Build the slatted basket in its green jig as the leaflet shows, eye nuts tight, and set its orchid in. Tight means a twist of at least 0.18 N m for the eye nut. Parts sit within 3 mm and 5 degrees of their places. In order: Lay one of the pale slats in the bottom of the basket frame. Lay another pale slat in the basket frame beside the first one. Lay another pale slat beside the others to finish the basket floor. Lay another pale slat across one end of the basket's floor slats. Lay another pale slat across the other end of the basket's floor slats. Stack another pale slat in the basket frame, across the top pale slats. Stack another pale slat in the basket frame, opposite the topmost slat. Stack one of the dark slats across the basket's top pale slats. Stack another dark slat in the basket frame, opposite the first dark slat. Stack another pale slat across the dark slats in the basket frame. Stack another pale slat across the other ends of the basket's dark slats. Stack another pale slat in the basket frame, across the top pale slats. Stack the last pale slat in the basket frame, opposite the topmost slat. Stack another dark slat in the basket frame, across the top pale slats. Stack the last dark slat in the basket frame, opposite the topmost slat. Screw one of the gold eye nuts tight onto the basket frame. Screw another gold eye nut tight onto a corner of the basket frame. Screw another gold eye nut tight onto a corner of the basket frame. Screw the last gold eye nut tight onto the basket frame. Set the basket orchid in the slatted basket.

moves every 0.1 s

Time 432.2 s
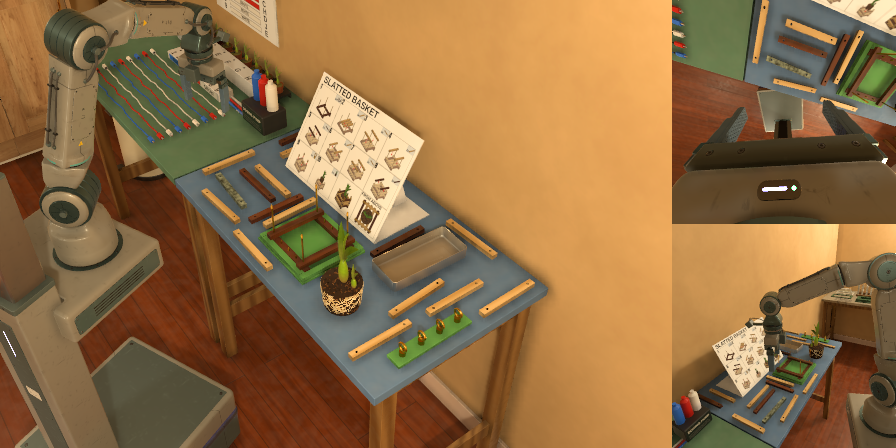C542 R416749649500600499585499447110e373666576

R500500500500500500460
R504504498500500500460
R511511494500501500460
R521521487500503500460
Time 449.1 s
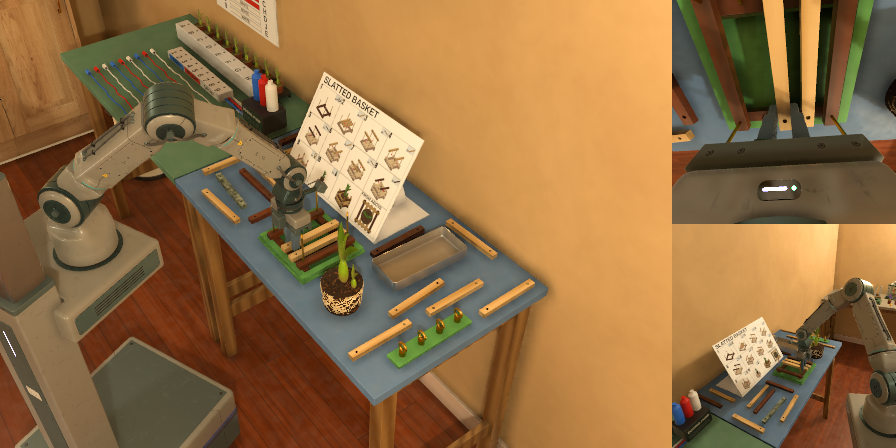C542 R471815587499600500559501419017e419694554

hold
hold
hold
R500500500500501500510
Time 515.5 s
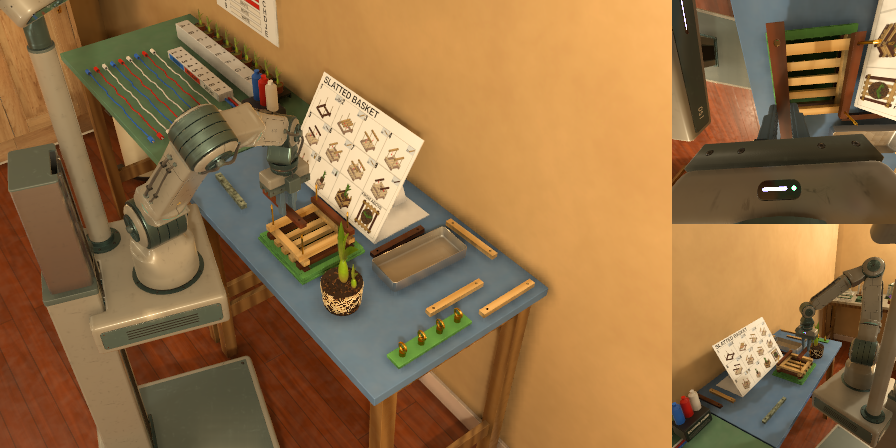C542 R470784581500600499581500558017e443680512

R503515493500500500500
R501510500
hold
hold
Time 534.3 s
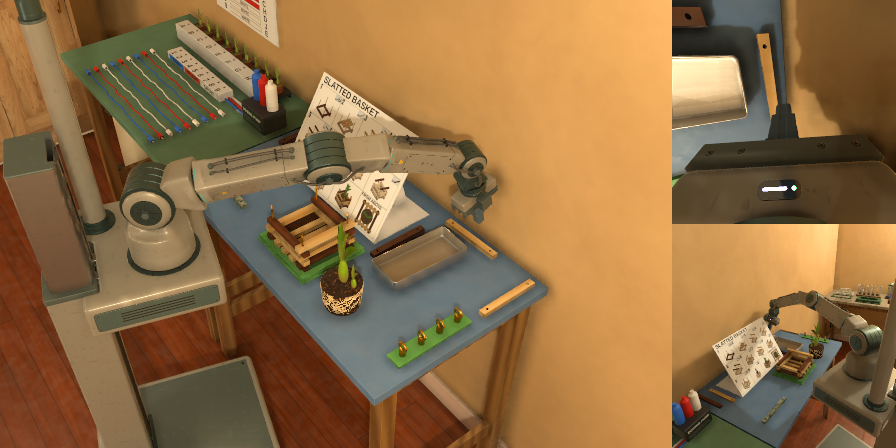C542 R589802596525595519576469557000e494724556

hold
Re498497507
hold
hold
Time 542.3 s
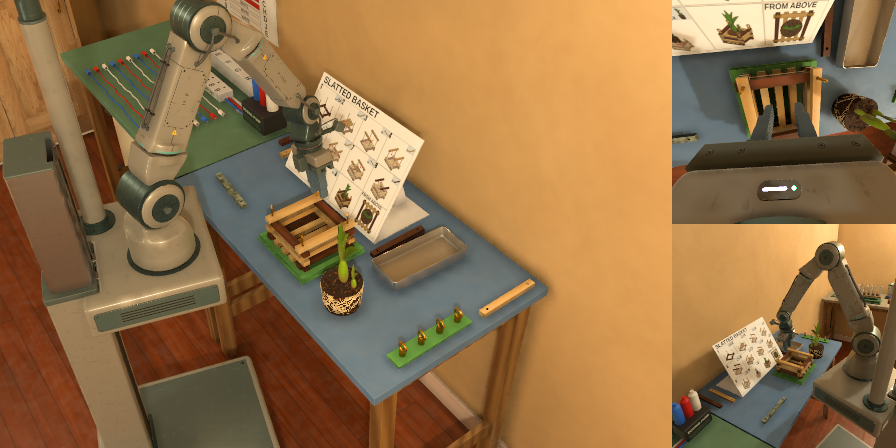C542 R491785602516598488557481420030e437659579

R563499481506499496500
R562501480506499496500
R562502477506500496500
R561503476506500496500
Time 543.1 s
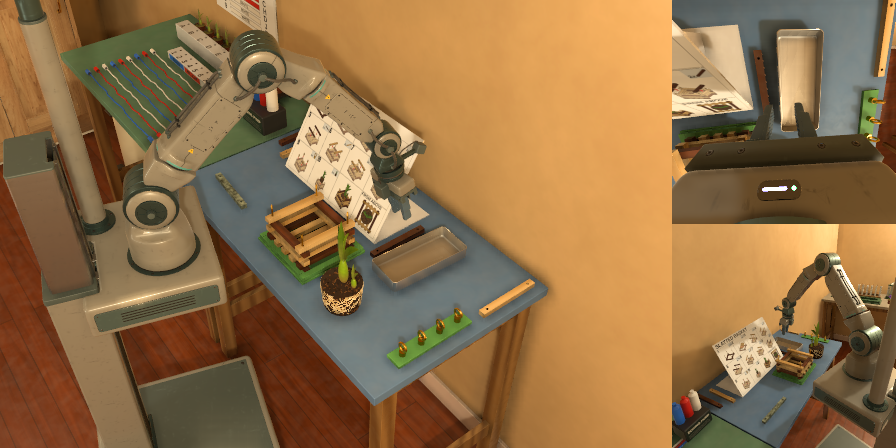C542 R538787585523597504557490418030e465672560

R556507469506499496500
R556508468507500497500
R554508465507500497500
R552509464506499496500
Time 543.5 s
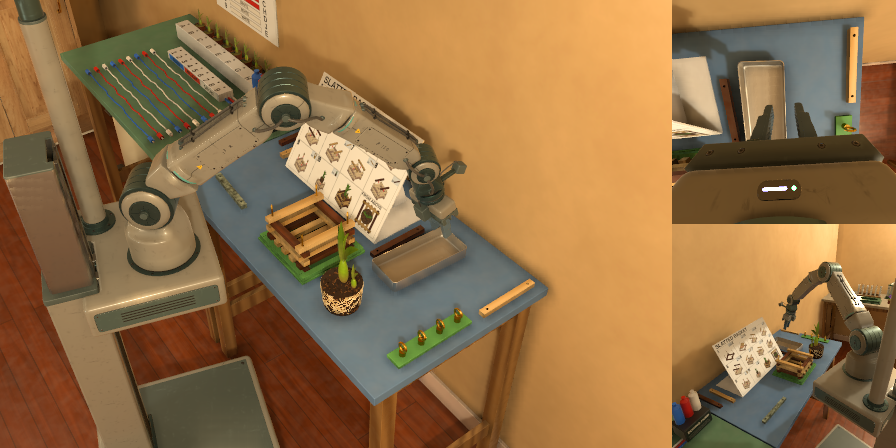C542 R564790570528595514557496418030e477685546

R550510462506499496500
R549511460506499496500
R546513458506500497500
R542515459504500497500
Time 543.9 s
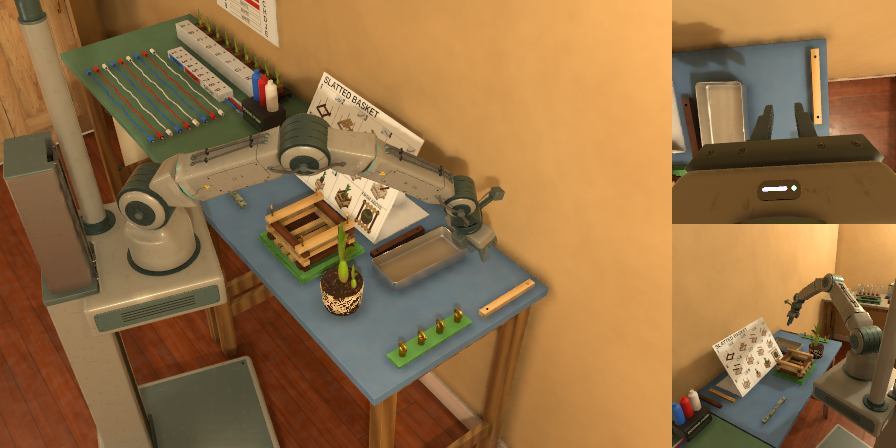C542 R582793556531592522558499419030e487703533

R532518463502500498500
R522519471501500499500
R512517483
R505514494
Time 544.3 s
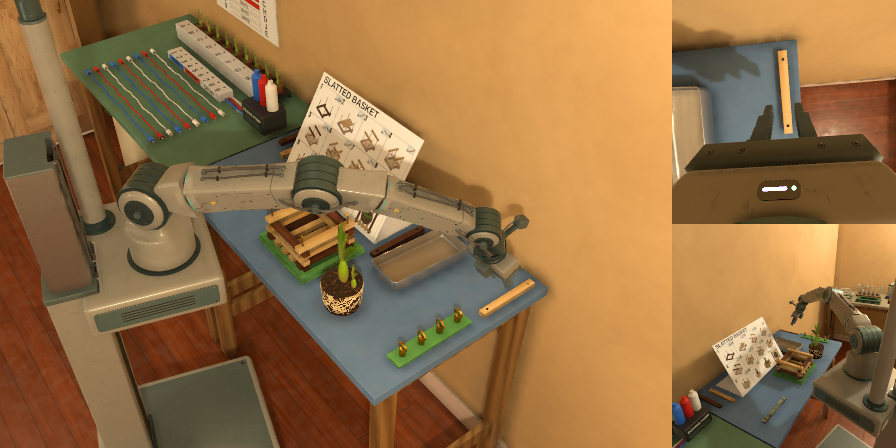C542 R595801542533591525558501419030e492721529

R501508500
R500503500
hold
hold
hold
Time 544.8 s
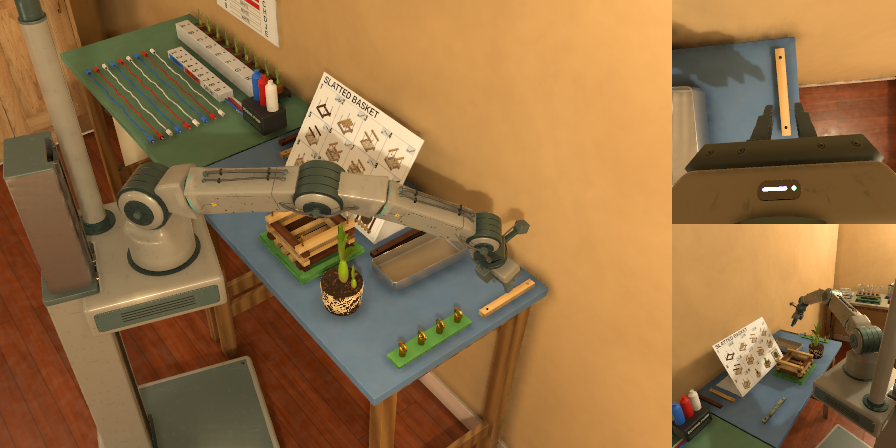C542 R595804542533591525558501419030e492723529

hold
R499508500
R498516500
R498526500
R499528500
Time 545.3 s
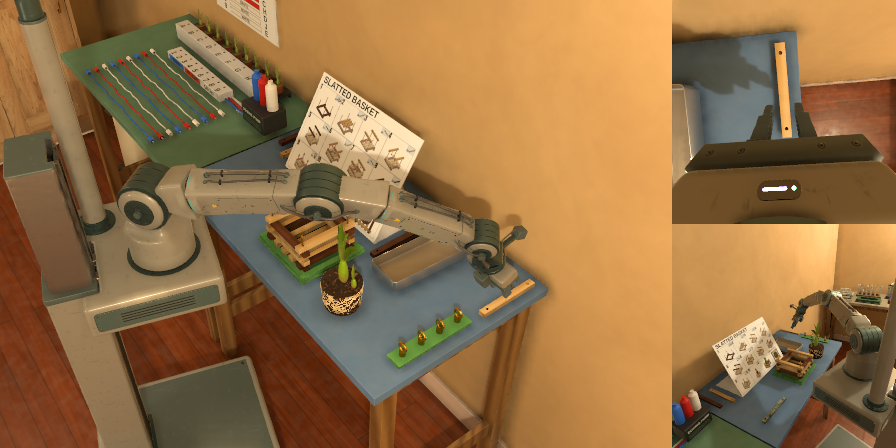C542 R595809542533591525558501419030e493726529

R499527500
R500521500
R500515500
R500510500
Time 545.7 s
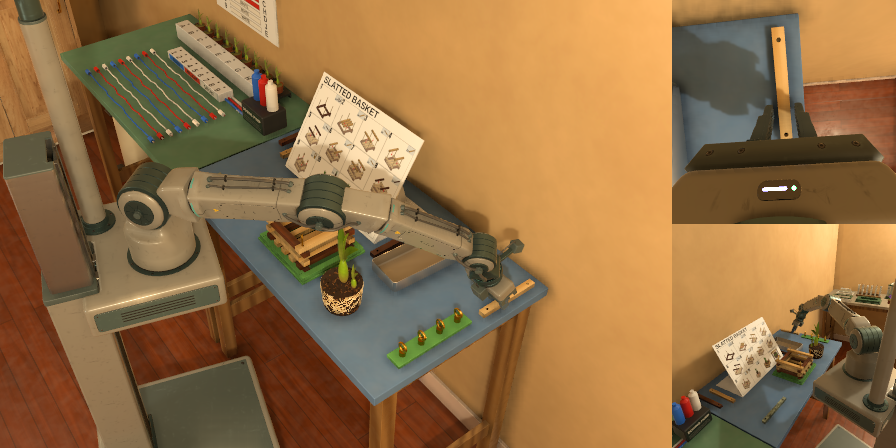C542 R595818542533591525558501419030e494732529

R500505500
hold
hold
R500500500500500500470
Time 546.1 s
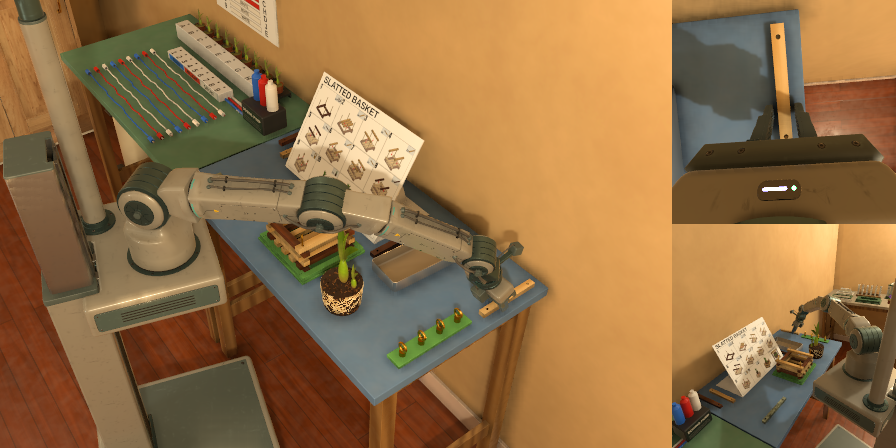C542 R595820542533591525558501419030e494733529

hold
hold
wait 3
R500489500
R499478501
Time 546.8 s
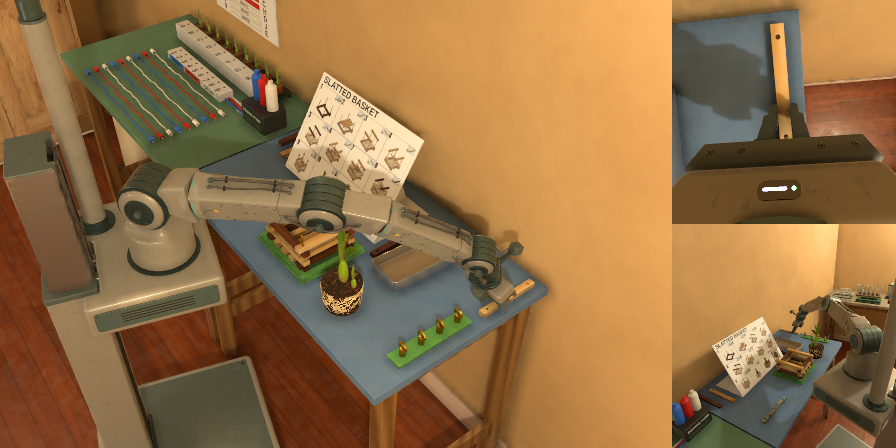C542 R595819542533591525558501419017e494733529

R494470504500501500500
R486471510500503500500
R474472519500508500500
R462474527500514500500
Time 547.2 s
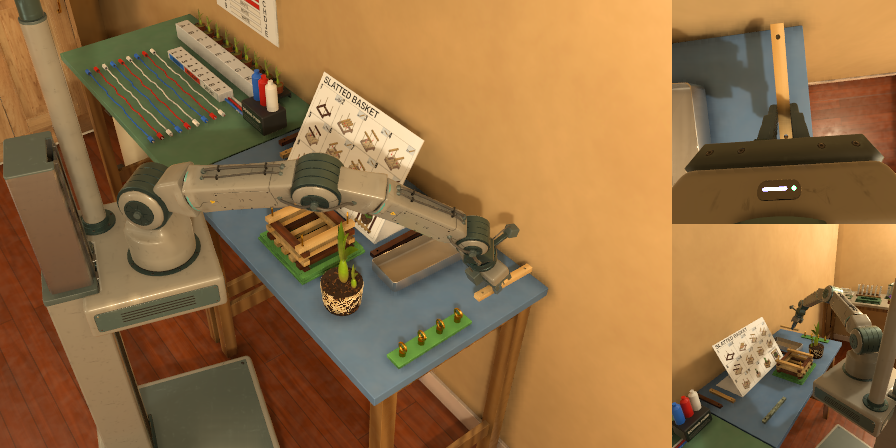C542 R589807545535591523554501416017e490715529

R454477533500519500500
R450480534500523501500
R449482535500526501500
R448482535500527501500
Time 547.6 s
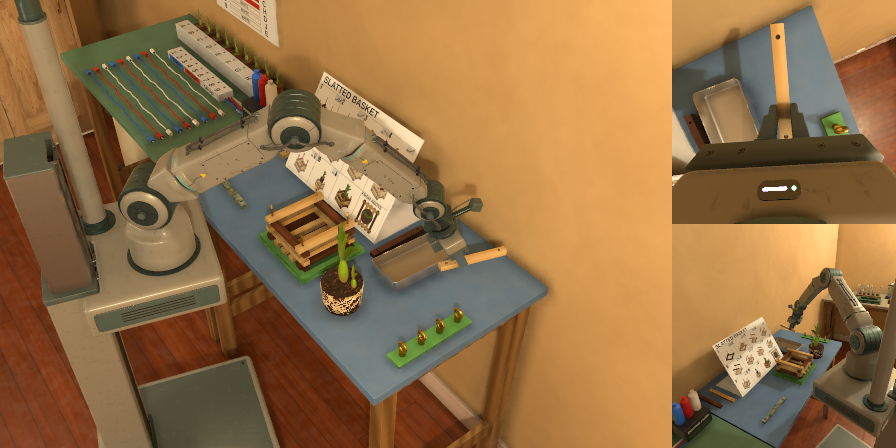C542 R570799559540591511526501403017e480689545

R448483536500526501500
R448484535500526501500
R449485535500526501500
R449485535500526500500
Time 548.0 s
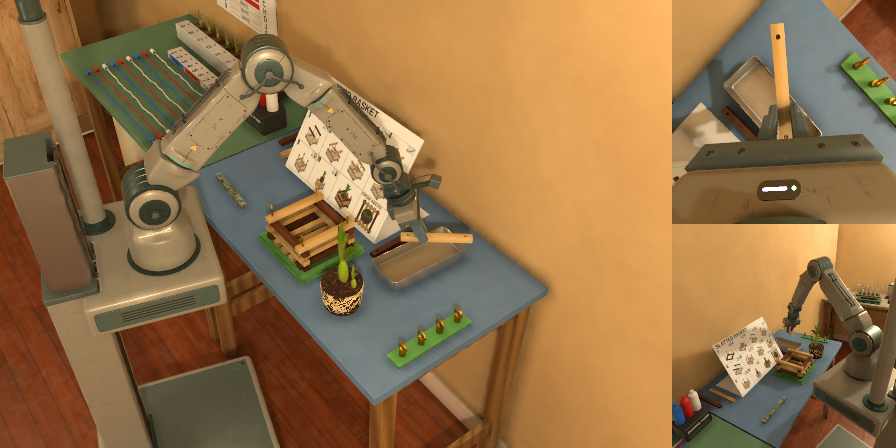C542 R548792573541591497489502401017e464675572

R450485535499525501500e452489565
R450486535499525501500e449494560
R449487535499526501500e446498557
R447487536499526500500
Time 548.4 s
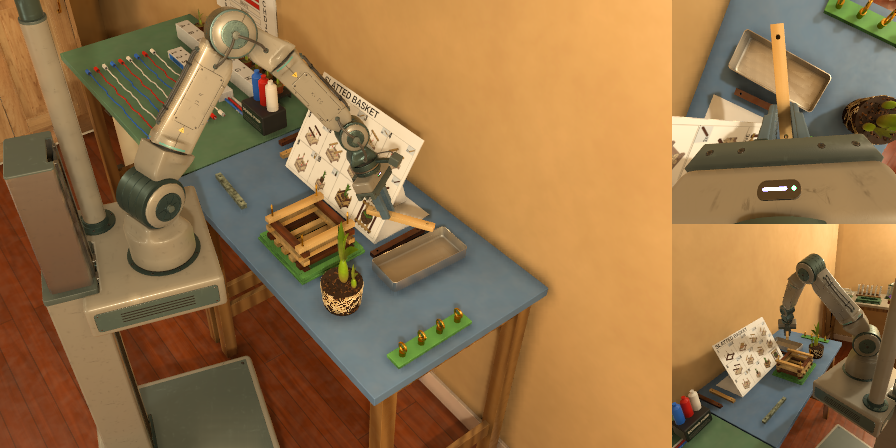C542 R530787584537592485459502409017e444671596

R446487537499526500500
R446488538499526501500
R447490538500523501500
R448493538499519501500
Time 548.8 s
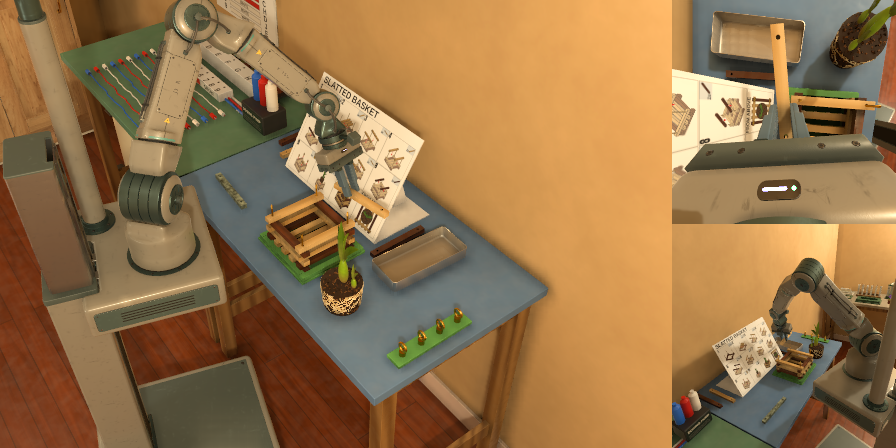C542 R505782600528592471426501432017e421673611

R455499532499512501500
R466507525499506500500
R481512514500502500500
R492514506
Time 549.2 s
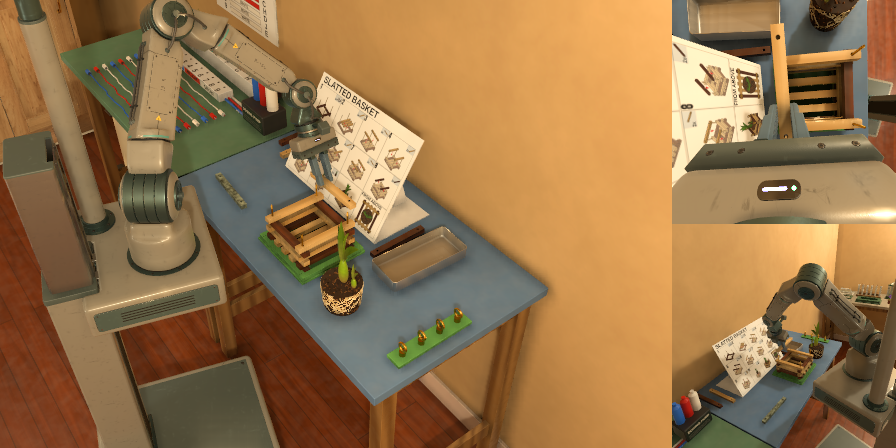C542 R491784610524591467419500441017e409676617

R499511501
hold
hold
R499499500
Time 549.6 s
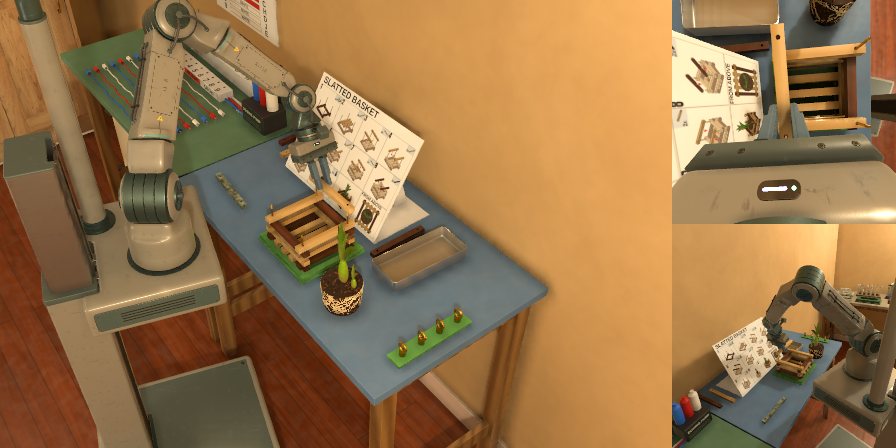C542 R490787610524592468419500441017e410677618

hold
hold
R500504500500501501500
R501509501
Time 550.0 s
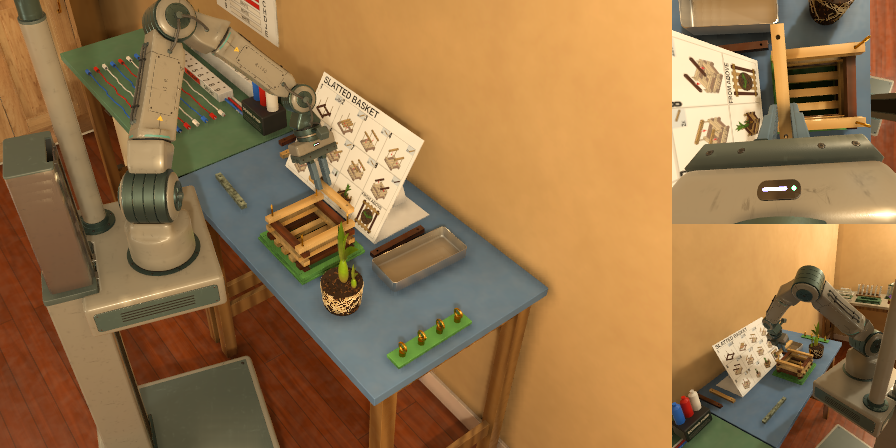C542 R490787610523592467419500442017e410677618

R501513501
R500514500
R499517499
R500519499
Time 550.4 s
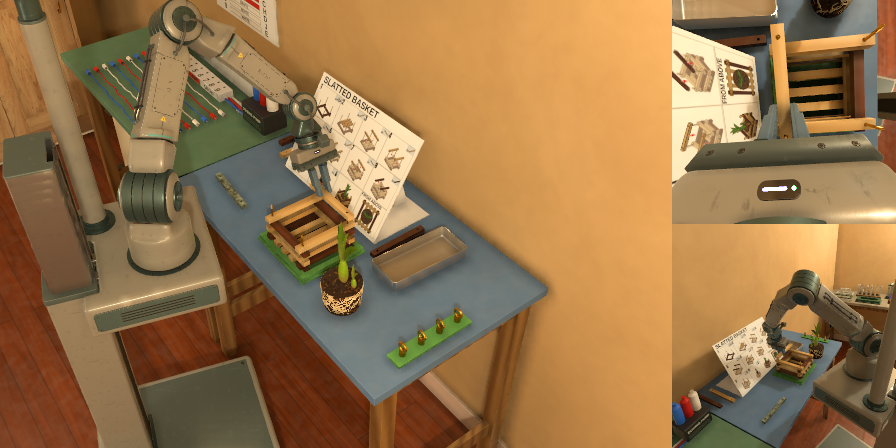C542 R490794610523592467418499442017e413680620

R500517500
R500512500
R500506500
hold
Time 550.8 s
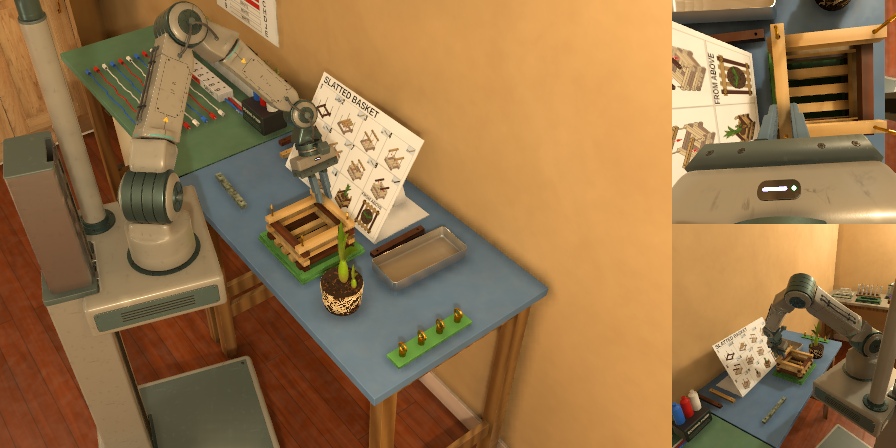C542 R490798610523592467418499442017e414683623

hold
R500501500500500500513
hold
R500500500
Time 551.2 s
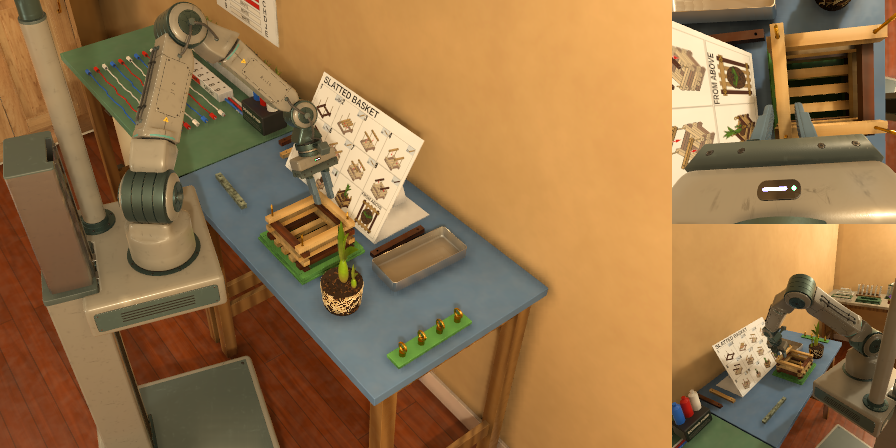C542 R490798610523592467418499442030e414684623

hold
hold
hold
R500489500
R500477502501497501500
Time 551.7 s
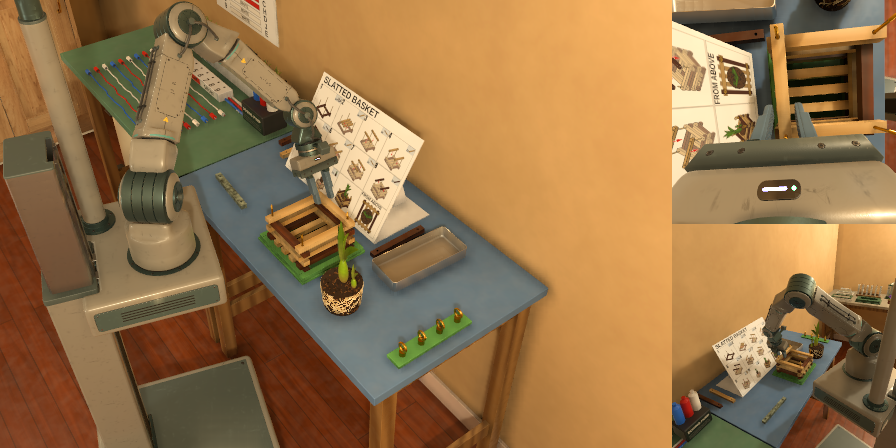C542 R490797610523592467418499442030e414683622

R498467510502485502500
R496465518504472503500
R494473524504464505500
R492484526504461506500
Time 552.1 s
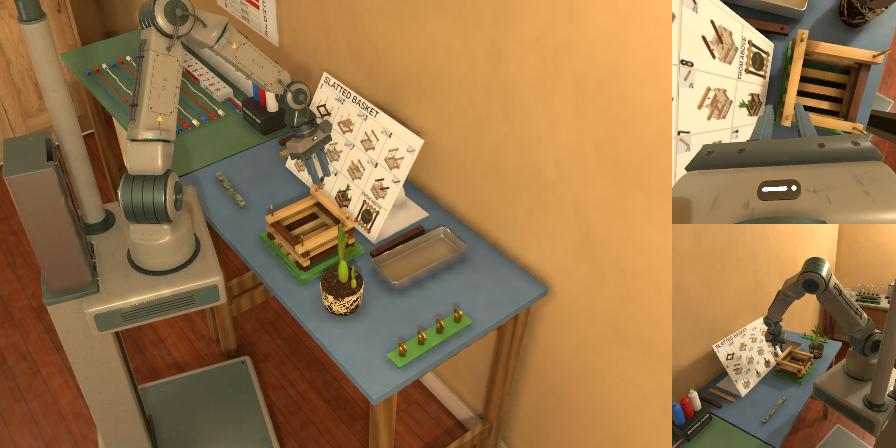C542 R489784617528594480442500419030e411670610

R492492527503459507500
R492495527502459507500
R491496526501459507500
R490498527501459507500
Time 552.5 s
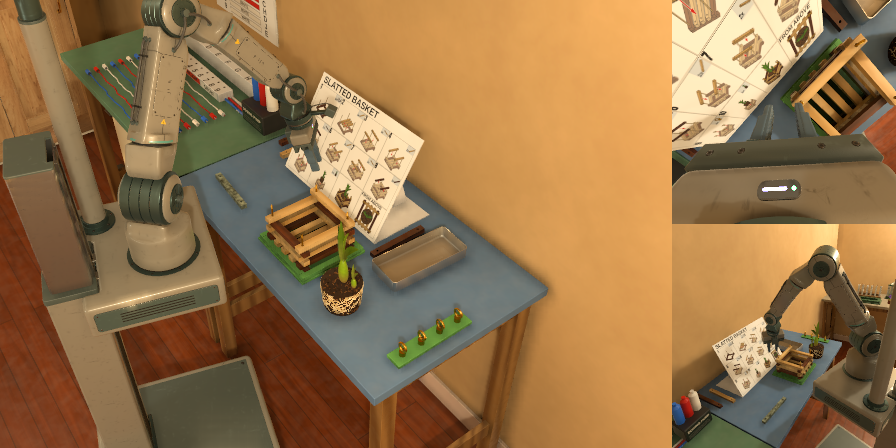C542 R485781628525597499496500400030e418662597

R490498527499459508500
R490499526498459508500
R489500526497459507500
R489501525497459506500
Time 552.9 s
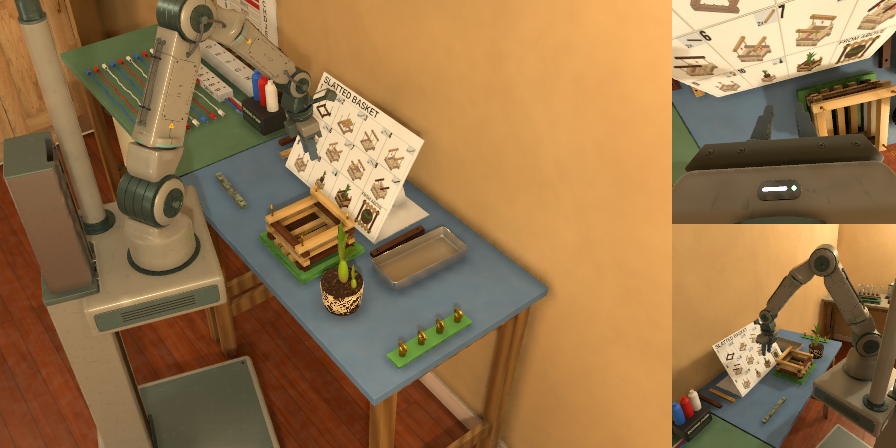C542 R481781638513599507551500414030e427661592

R489501524496459506500
R490502523495459505500e514510508
R490503523494459504500
R490503523493459503500
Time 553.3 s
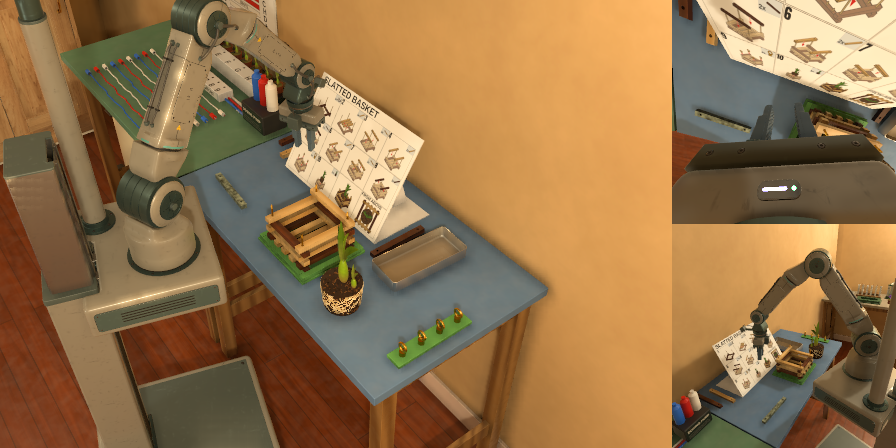C542 R477781647503600506587500450030e433665595

R491502523493459502500
R492502522493460501500
R492503522493460500500
R492504522493459499500
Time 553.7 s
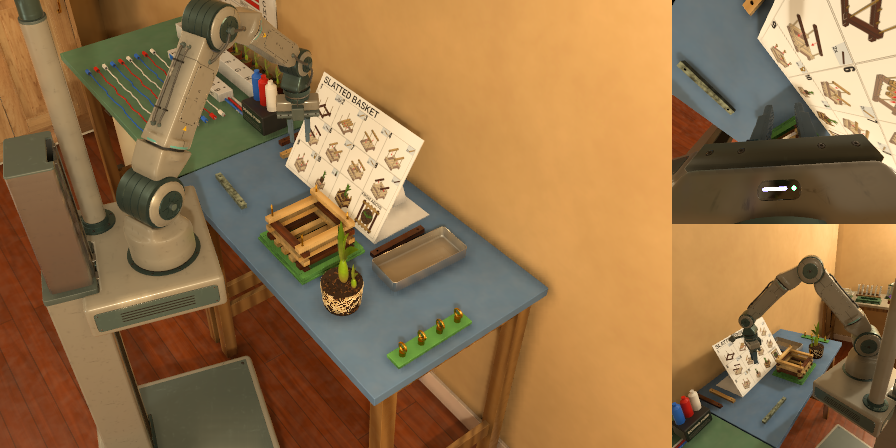C542 R473782656500600496600500505030e436670601

R493504523493459498500
R493504523493459497500
R493504523494459496500
R494505524495459495500
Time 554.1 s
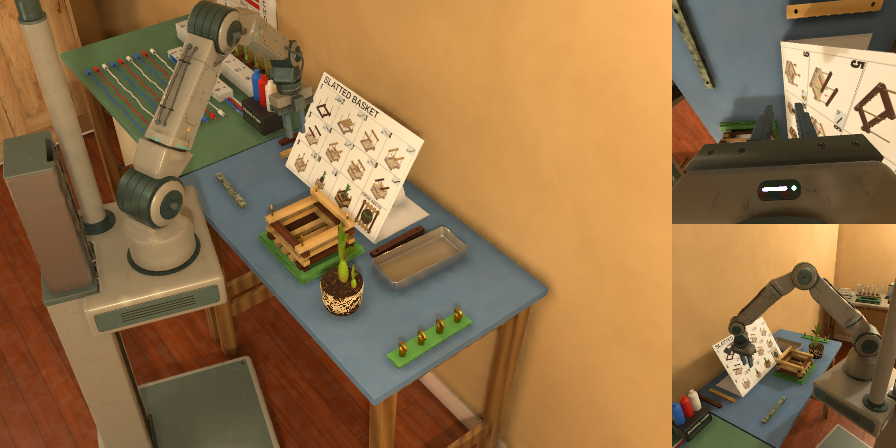C542 R470784666510599488576501565030e436676607

R495505524496460494500
R494506525497460493500
R494506525498459493500e490504510
R494507525498459493500
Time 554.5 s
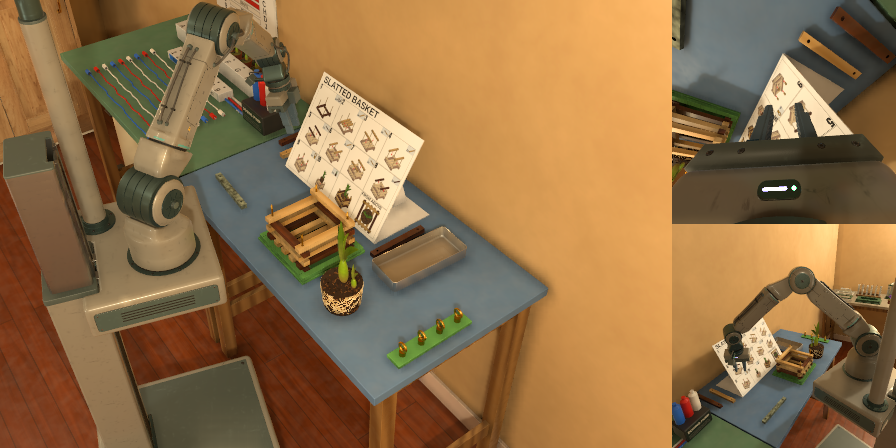C542 R468786675523597492535500594030e434679612

R494508525499459492500
R493510526501459492500
R493513526502460493500
R492518526503462494500
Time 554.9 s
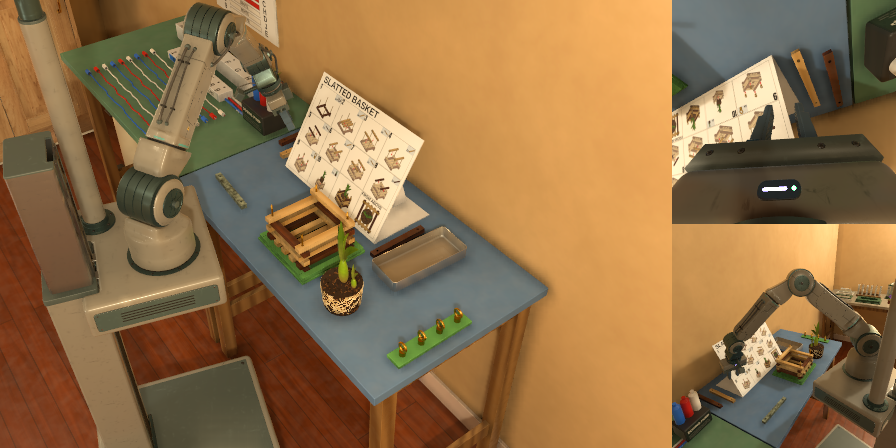C542 R465790687534594511471500596030e432680614

R493526523503469495500
R494531518502478496500
R497527510501489498500
R499519504
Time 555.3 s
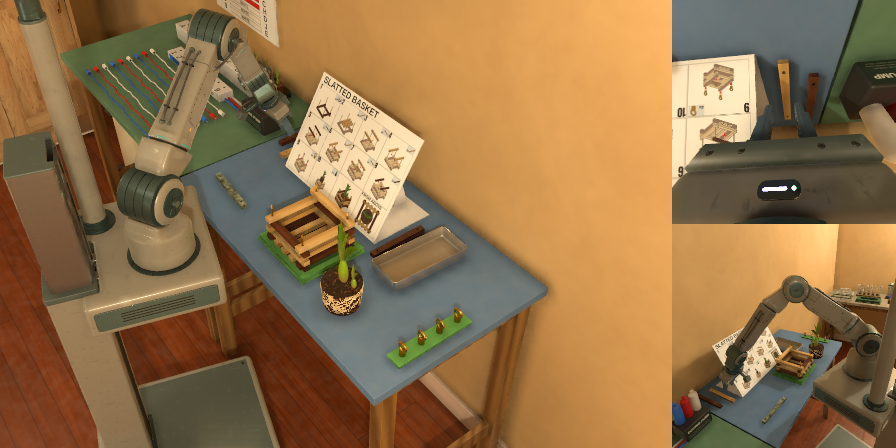C542 R462801695533591524441500581030e433686619

R500510500501500500500
hold
hold
hold
hold
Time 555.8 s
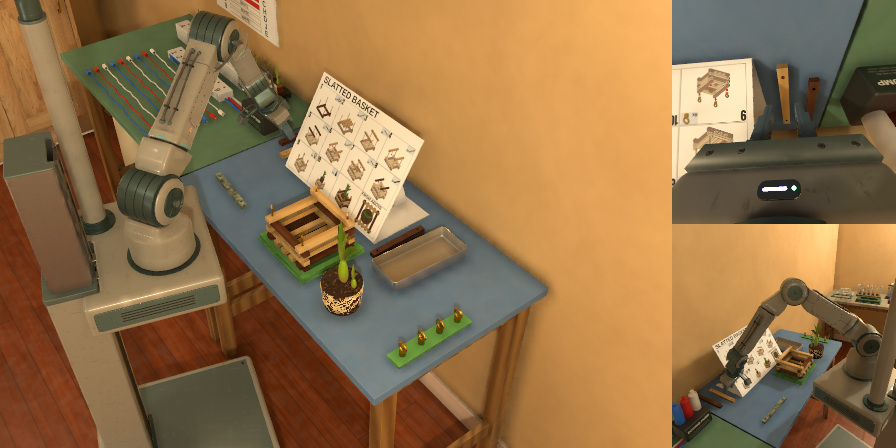C542 R462804695533591525441500581030e432687620

hold
R500512501500501501500
R500524501500502501500
R500533501
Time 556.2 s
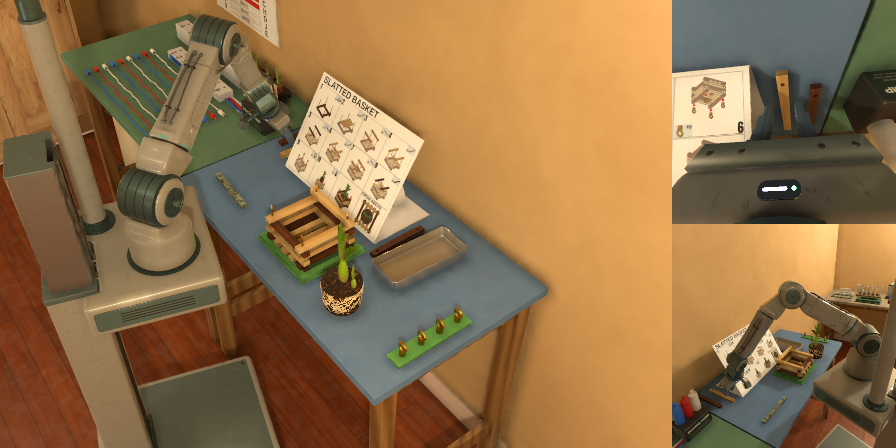C542 R462809695532591524442499581030e433691622

R500531501
R500525500
R501517499
R500508500
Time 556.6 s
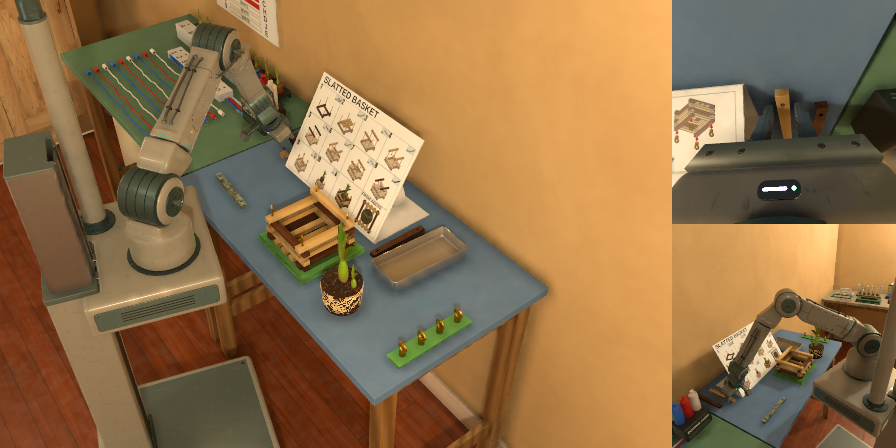C542 R462819695532591524442499582030e431697627

R500502500
hold
R500500499500500500470
hold
hold
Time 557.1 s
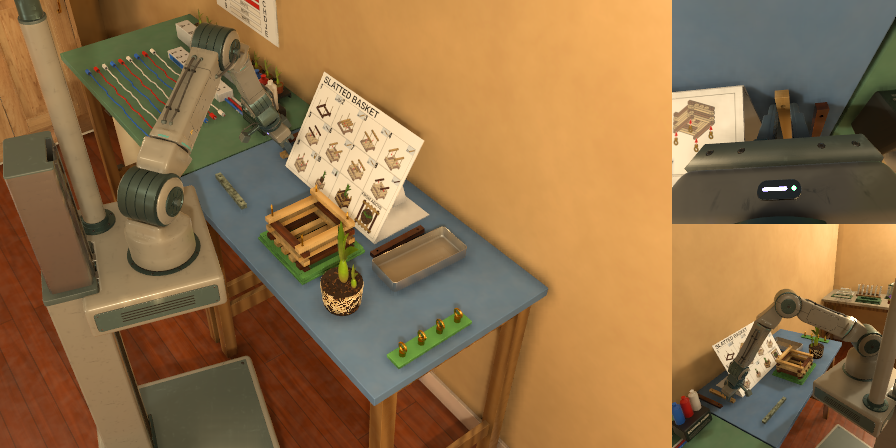C542 R462820695533591524442499582017e431698628

hold
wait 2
R500489500
R499477500
R494462497
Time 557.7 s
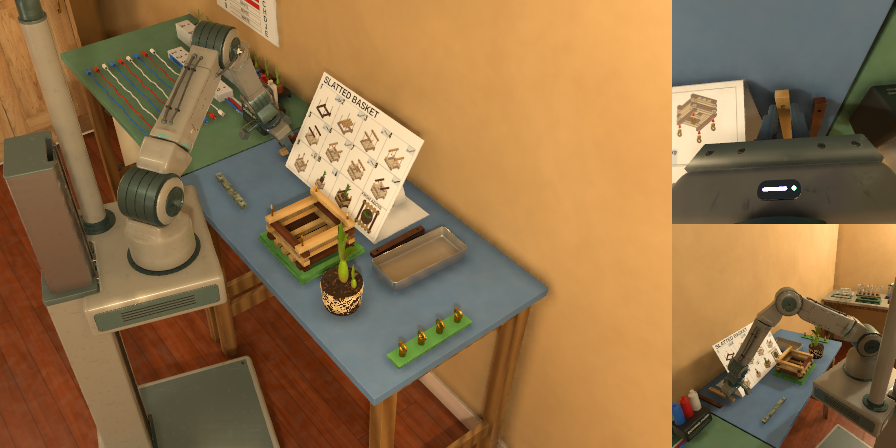C542 R462815696533591524442499582017e432695626

R486454494
R478447490
R471446486
R467447482
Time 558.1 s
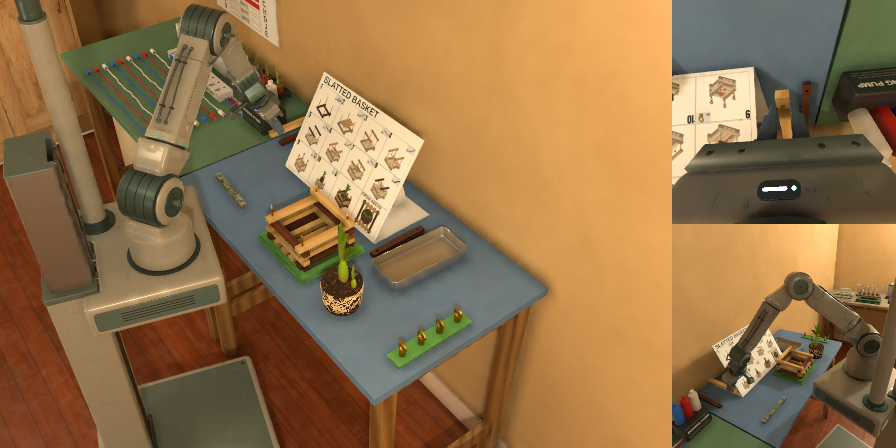C542 R454795691533591525442499582017e428680616

R467448478499501500500
R468451471499506500500
R471455464499513500500
R479465452500523500500
